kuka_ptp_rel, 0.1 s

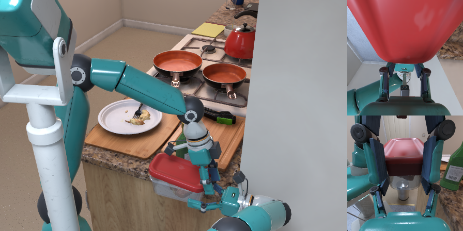R joints -19 79 53 58 102 55, 428 176 118, -74 67 -1, 67 74 0, 75. L joints -12 12 112 -15 46 -23, 464 145 169, 22 -20 -95, 67 75 0, 48. Torso joints 581. Camera 56 -599 938, 31 78 -54, 93 -37 0

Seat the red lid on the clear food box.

R: GRIP(66.0)
L: PTP_REL {A1 0.92, A2 -1.20, A3 2.05, A4 1.36, A5 -3.28, A6 -1.74}
L: GRIP(38.6)
